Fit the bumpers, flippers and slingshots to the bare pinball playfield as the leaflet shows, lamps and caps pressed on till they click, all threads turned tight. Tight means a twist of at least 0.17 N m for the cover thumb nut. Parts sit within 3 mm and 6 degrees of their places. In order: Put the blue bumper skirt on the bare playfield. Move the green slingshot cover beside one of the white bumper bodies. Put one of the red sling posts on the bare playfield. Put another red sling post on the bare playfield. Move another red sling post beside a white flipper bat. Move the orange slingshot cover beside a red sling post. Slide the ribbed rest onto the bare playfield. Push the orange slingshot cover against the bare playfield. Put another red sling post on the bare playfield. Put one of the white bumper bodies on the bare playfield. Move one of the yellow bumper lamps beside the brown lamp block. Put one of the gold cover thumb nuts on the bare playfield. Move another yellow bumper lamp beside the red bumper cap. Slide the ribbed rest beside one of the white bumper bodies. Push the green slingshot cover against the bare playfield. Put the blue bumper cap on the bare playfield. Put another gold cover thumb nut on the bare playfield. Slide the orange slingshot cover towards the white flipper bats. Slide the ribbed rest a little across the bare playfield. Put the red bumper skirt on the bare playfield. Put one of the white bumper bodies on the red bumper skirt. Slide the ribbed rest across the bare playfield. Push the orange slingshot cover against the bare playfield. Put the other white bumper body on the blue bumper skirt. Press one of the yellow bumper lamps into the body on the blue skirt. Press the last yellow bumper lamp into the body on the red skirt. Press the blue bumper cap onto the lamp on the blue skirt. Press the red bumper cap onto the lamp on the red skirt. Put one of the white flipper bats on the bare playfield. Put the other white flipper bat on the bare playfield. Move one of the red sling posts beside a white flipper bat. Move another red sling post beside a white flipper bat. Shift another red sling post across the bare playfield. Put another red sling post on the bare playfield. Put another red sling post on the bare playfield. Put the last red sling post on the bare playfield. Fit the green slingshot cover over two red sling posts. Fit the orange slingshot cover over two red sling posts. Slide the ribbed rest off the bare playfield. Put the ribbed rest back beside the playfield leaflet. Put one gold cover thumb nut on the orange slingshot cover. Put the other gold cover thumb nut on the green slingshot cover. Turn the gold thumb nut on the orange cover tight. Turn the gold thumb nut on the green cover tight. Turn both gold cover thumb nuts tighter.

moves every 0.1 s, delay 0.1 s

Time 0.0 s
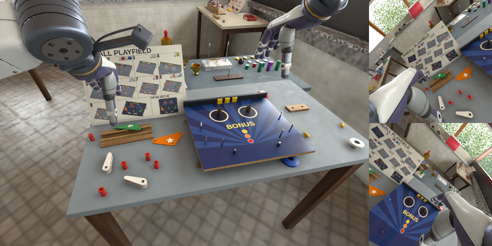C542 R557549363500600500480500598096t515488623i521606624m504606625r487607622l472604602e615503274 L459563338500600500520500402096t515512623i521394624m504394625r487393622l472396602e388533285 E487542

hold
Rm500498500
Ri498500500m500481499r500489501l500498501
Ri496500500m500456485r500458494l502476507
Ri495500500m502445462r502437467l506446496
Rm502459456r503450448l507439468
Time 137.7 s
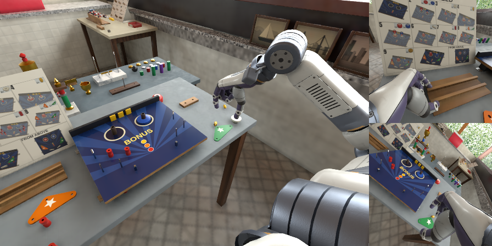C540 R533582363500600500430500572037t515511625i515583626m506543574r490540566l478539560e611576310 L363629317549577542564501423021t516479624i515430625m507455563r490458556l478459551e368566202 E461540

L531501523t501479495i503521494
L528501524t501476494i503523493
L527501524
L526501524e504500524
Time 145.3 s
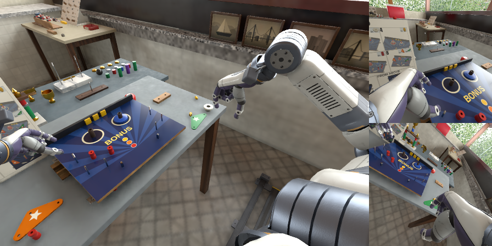C540 R533582363500600500430500572037t515511625i515583626m506543574r490540566l478539560e611576310 L400604348548577543567500425035t515488624i515419626m507457574r490460566l478461559e373559229 E461540

L499501498500501501500
L499503496499502502500e499505496
L498505493498503502500e498507493
L497507490498505503500e498510493
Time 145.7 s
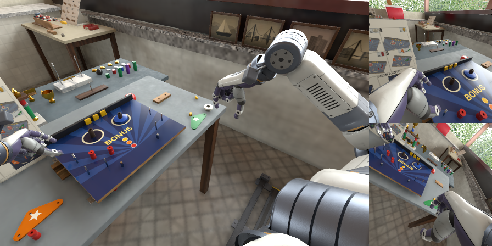C540 R533582363500600500430500572037t515511625i515583626m506543574r490540566l478539560e611576310 L400605346547578540564500423035t515488624i515419626m507457574r490460566l478461559e373560228 E461540

L495509486497507504500e497513488
L494510483497508505500e497515486
L493512480496509506500e497516484
L493513477497511507500e497517482
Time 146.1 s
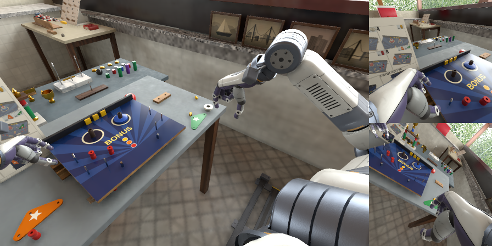C540 R533582363500600500430500572037t515511625i515583626m506543574r490540566l478539560e611576310 L398609340546583533557501418035t515488624i515419626m507457574r490460566l478461559e371566223 E461540

L491514474496513508500e497517478
L490514471497515509500e498519477
L489513468497516509500e499519475
L489513465497517510500e500521472
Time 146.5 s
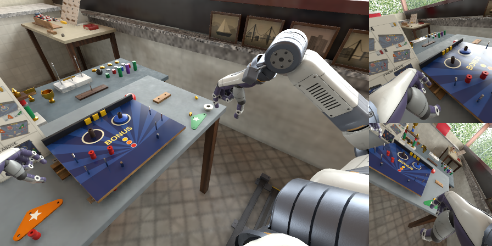C540 R533582363500600500430500572037t515511625i515583626m506543574r490540566l478539560e611576310 L393615327540590519537503407035t515488624i515419626m507457574r490460566l478461559e370573214 E461540

L488512463498519510500e500517470
L487512461499521511500e501516470
L486510460500521511500e502514469
L487509459501522511500e503513469
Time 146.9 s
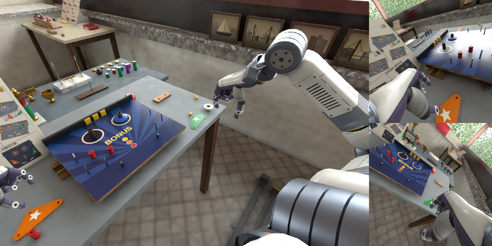C540 R533582363500600500430500572037t515511625i515583626m506543574r490540566l478539560e611576310 L388619313531595510514506401035t515488624i515419626m507457574r490460566l478461559e370579202 E461540

L487507459502523512500e504511469
L487506460503523512500e505510468
L488504461503523512500e505507471
L488503462504522511500e505505472
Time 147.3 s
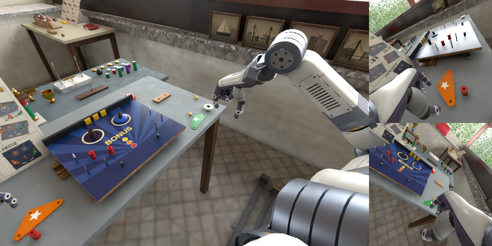C540 R533582363500600500430500572037t515511625i515583626m506543574r490540566l478539560e611576310 L382622297518598506482509402035t515488624i515419626m507456574r490460566l478461559e372583190 E461540

L489500464504522511500e505502473
L490499466505521511500e505501475
L491498470505520510500e505500478
L493498474505518509500e505499480
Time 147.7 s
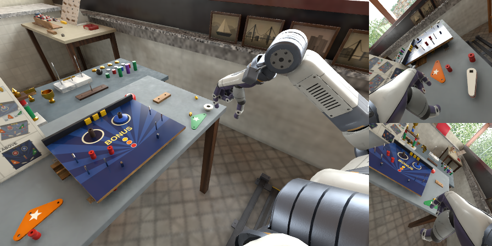C540 R533582363500600500430500572037t515511625i515583626m506543574r490540566l478539560e611576310 L377621283504599511451511413035t515488624i515419626m507457574r490460566l478461559e374584180 E461540

L494497477505516509500e504498483
L495497481504514508500e504499485
L496497484503512506500
L497497488503509504500
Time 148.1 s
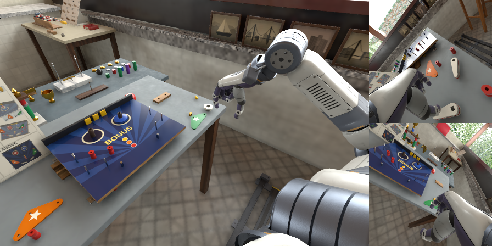C540 R533582363500600500430500572037t515511625i515583626m506543574r490540566l478539560e611576310 L375620277497599516436511424035t515488624i515419626m507457574r490460566l478461559e375583174 E461540

L498498491502506503500
L499499495501504502500
hold
hold
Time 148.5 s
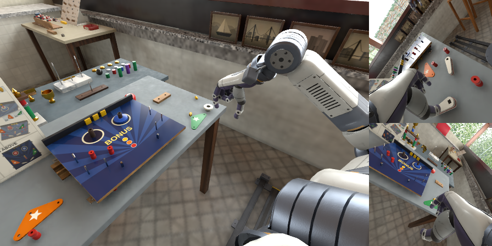C540 R533582363500600500430500572037t515511625i515583626m506543574r490540566l478539560e611576310 L374620274495598518431510428035t515488624i515419626m507457574r490460566l478461559e376582172 E461540

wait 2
Lt503499500i500497500m499500501
Lt527484499i502485499m499499515r499499503l501500501
Lt549461488i505462490m497476543r498494530l501502511
Lt550440470i509452481m497425546r494456554l494482538
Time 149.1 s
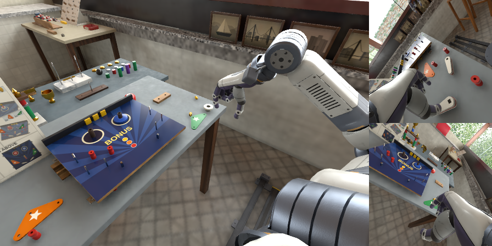C540 R533582363500600500430500572037t515511625i515583626m506543574r490540566l478539560e611576310 L374620274495598518431510428032t532480625i516409625m506457584r490460568l479461560e376582172 E461540

Lt522432456i509458475m499395511r495411537l484442540
Lt493444460i507477482m501417483r496408503l481423516
Li504490490r495443482l484438489
Lt489487491i502495495m501490490r498480487l496473486
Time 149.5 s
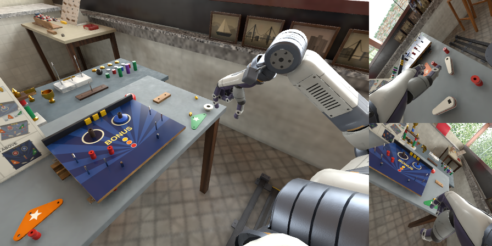C540 R533582363500600500430500572037t515511625i515583626m506543574r490540566l478539560e611576310 L374620274495598518431510428031t562401576i526359600m504350605r484364606l460389596e376582172 E461540

Lt494495497m500497497r498491492l500491493
L501503500r499495494l501495495
L504509502500499499500t497499501l500496495
L508519504500498498500l500497497
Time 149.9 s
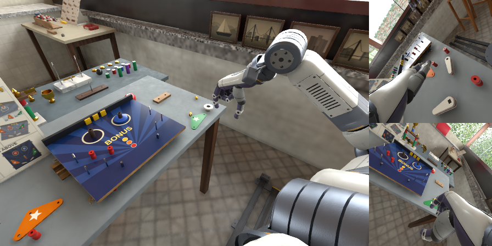C540 R533582363500600500430500572037t515511625i515583626m506543574r490540566l478539560e611576310 L375621274496598518432510428030t556396574i527356597m504347602r482356598l460379586e376582172 E461540

L512530507500497497500t499500501
L514536508500497497500t501500500
L513535508500497497500
L510529506500497498500t502501500
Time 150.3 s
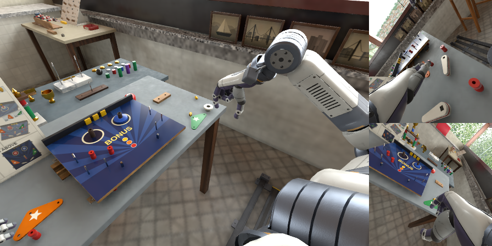C540 R533582363500600500430500572037t515511625i515583626m506543574r490540566l478539560e611576310 L379632277498598518435512425030t556396574i527356597m504347602r482355597l460377585e378588173 E461540

L505522503t499500500
L501516500
L499511498499500501500
L498508497498500502500
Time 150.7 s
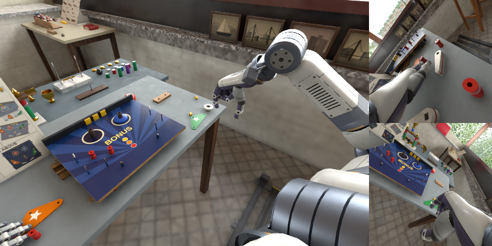C540 R533582363500600500430500572037t515511625i515583626m506543574r490540566l478539560e611576310 L381640278500598518437513424031t555396574i527356597m504344599r482355597l460377585e379591173 E461540

hold
Lm501504505
Lr500501501
Li500502502m502505506
L499504499m502506507r500501502
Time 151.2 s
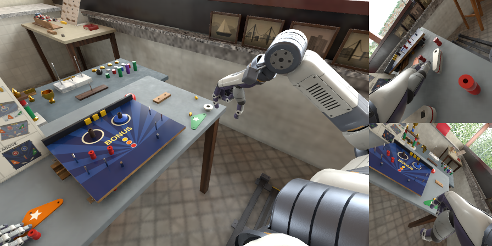C540 R533582363500600500430500572037t515511625i515583626m506543574r490540566l478539560e611576310 L381641278499598518437513424033t555396574i527355595m504343597r482355597l460377585e379591173 E461540

L495504504497501501500i500502503m502506508
L489504510i500502503
L482504517i499503503m501507509r500501501
L477504521497501501500i499502502m499510511r500501502
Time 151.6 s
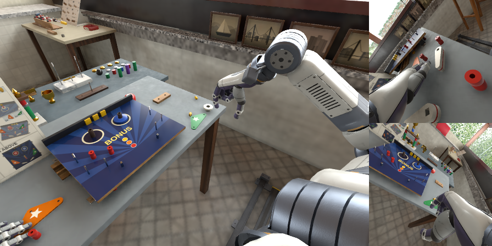C540 R533582363500600500430500572037t515511625i515583626m506543574r490540566l478539560e611576310 L377641281500598518436513425032t555396574i527356596m506342597r482355597l460377585e378593178 E461540

L475504523497501502500i499501501m498510512
L475504523497501502500i499502502m498511512r500501500
L475505523497501502500m497510511r500500499
L476505523497501502500m497509510r500500499
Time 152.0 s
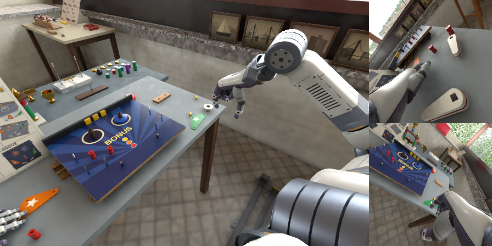C540 R533582363500600500430500572037t515511625i515583626m506543574r490540566l478539560e611576311 L367640291500598518434514427031t555396574i527357597m506344599r483356597l460377585e377596190 E461540

L481506522m497510511
L489506521497500502500m497511511
L499506520m497512512
L506506522497499501500m497512512
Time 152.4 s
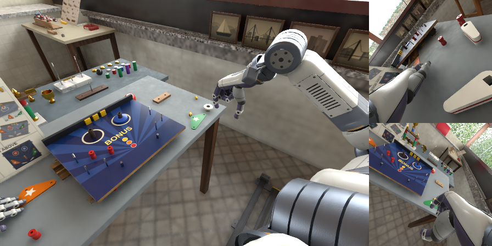C540 R533582363500600500430500572037t515511625i515583626m506543574r490540566l478539560e611576311 L365640300501598519433515427030t555396574i526358598m503346600r483355597l460377585e377597201 E461540

L513507524i500501501m498512512
L518507525
L521507526497500501500m501512512
L521508526e503501521
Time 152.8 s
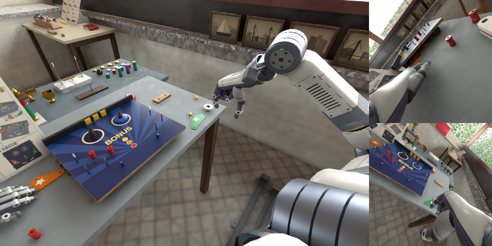C540 R533582363500600500430500572037t515511625i515583626m506543574r490540566l478539560e611576311 L372640309503598520434517427029t555396574i526358598m501347602r483355597l460377585e379598208 E461540

L521508527497500501500i500499499m503511511
L521508526m504511511
L522510525498500500500i500498499m504511511
L522512525499500498500m504511511
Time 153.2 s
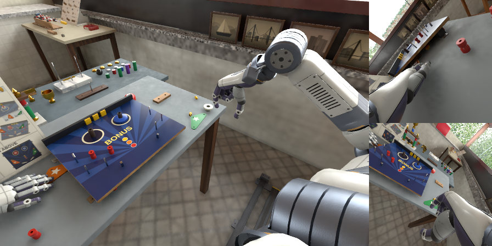C540 R533581363500600500430500572037t515511625i515583626m506543574r490540566l478539560e611576311 L379641318504598522434519427030t555396574i526357597m502347602r483355597l460377585e381599215 E461540

L521514524500499496500m504511511
L521515524500499495500m504511511
L521516523501500493500
L521516523502500492500m503511511
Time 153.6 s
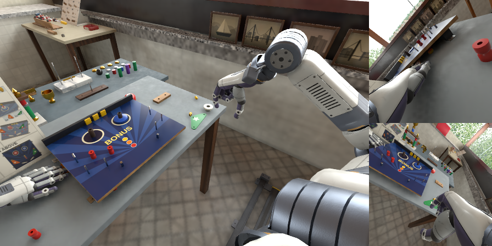C540 R533581363500600500430500572037t515511625i515583626m506543574r490540566l478539560e611576311 L387643327513595527438529428030t555396574i526356597m505346602r483355597l460377585e386604222 E461540

L521516521502500491500
L521515521502499490500
L522513521501500490500m500511511
L521511521500500492500r500501502
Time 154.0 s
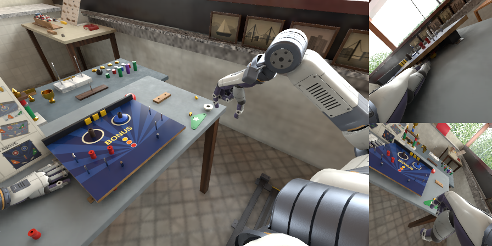C540 R533581363500600500430500572037t515511625i515583626m506543574r490540566l478539560e611576311 L395647335528590534444544430030t555396574i526356597m507347602r483355597l460377585e393608229 E461540

L518509519499500495500r500501502
L514507516499500498500m499510510
L509506510
Lm498509509r499501501
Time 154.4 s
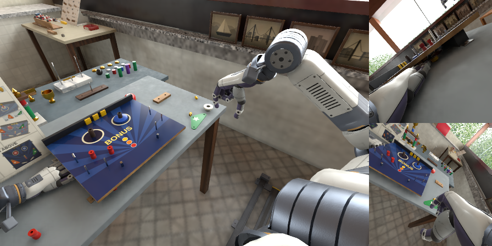C540 R533581363500600500430500572037t515511625i515583626m506543574r490540566l478539560e611576311 L401647341533587536447549431030t555396574i526356597m506348603r483355597l460377585e397609234 E461540

Lm498509509
L503505503
Lm498509509
Lm498508509
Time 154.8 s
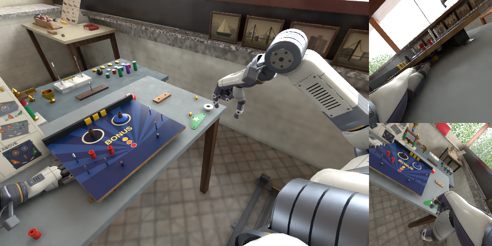C540 R533581363500600500430500572037t515511625i515583626m506543574r490540566l478539560e611576311 L401647341533587536447549431030t555396574i526356597m505347603r482355597l460377585e397609234 E461540

L499505498497501501500
L494505492496501502500m498508508r501502502e493495495
L485503483495500506500e486493486
L477501475493500511500m499508508e480491478
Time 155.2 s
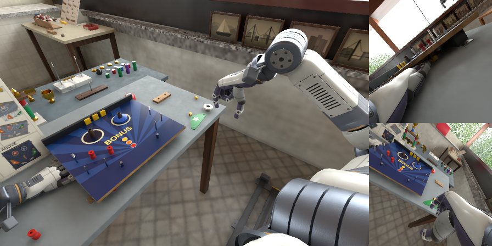C540 R533582363500600500430500572037t515511625i515583626m506543574r490540566l478539560e611576310 L397647337529589534445545430030t555396574i526356597m504346602r482355597l460377585e394608231 E461540

L472498470492501515500m499507507
L471496470490501517500m499508508r501502503
L473495471490501516500
L475496472490501513500i500503503m500511511
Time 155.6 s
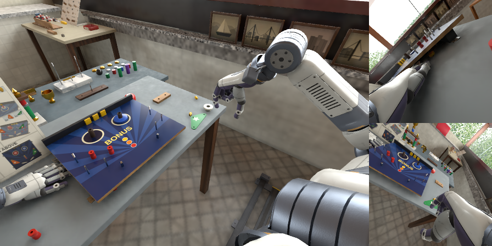C540 R533582363500600500430500572037t515511625i515583626m506543574r490540566l478539560e611576310 L388644328513595527437529428031t555396574i526356597m503344599r482355597l460377585e386604222 E461540

L479498476492501509500m500512512
L482500480493500507500i501502502r502502502
L490500488495500504500i501499498m501512512
L496497495498500501500i501499498
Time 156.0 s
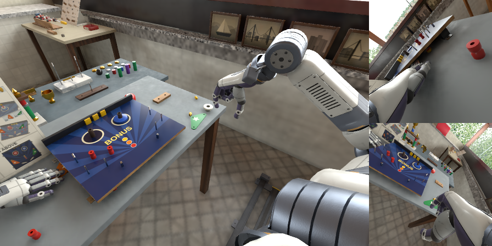C540 R533582363500600500430500572037t515511625i515583626m506543574r490540566l478539560e611576310 L381641321505597522435520427030t555396574i527357598m503346601r483356599l460377585e382600217 E461540

L500492500m502512512
L500486501r499499499
L499482499i500500501m502508507r499498498
L498480498
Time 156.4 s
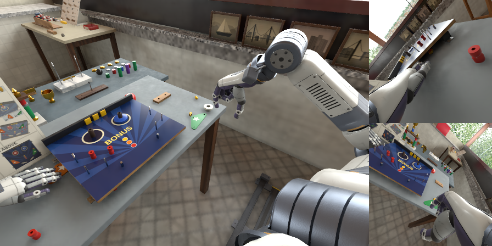C540 R533582363500600500430500572037t515511625i515583626m506543574r490540566l478539560e611576310 L382637321506597522435520427025t555396574i527356596m505357612r483356598l460377585e381599217 E461540

L495485494m500493494
L492492490499500501500m499489490
L486498482e493493486
L479499475498501502500m500496495
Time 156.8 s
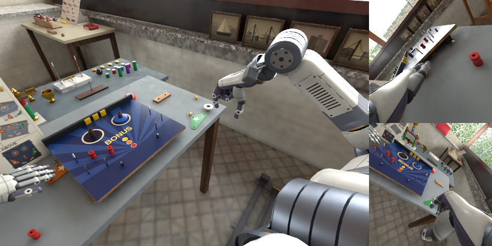C540 R533582363500600500430500572037t515511625i515583626m506543574r490540566l478539560e611576310 L379633317504598521435519427029t555396574i527356597m504348604r483355597l460377585e379597213 E461540

L478500474
L483499479499500502500m500499499
L491500488
hold
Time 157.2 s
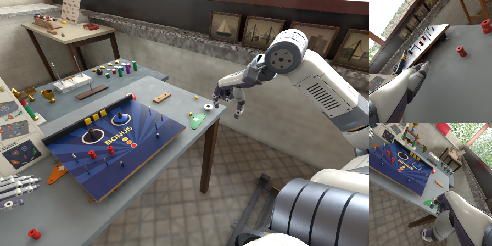C540 R533582363500600500430500572037t515511625i515583626m506543574r490540566l478539560e611576310 L372632309502598519434516427030t555396574i527356597m504346602r483355597l460377585e377595207 E461540

hold
hold
L505504502500498500500
L510509505500495500500
L515514507500493499500
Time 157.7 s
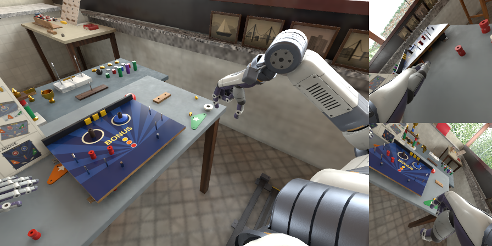C540 R533582363500600500430500572037t515511625i515583626m506543574r490540566l478539560e611576310 L373633309502598519435516426030t555396574i527356597m504346602r483355597l460377585e378596207 E461540

L516515508500492499500
L512516505500495500500
L505515502500498501500
L500512499499499501500
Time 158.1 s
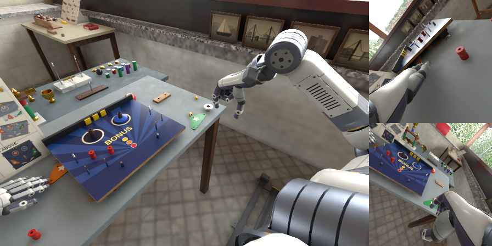C540 R533582363500600500430500572037t515511625i515583626m506543574r490540566l478539560e611576310 L378639311500598519442516420030t555396574i527356597m504346602r483355597l460377585e379599206 E461540

L498509497498500501500
Li500499499
L499505498498500501500i500499499m500504505
L499504499498500501500
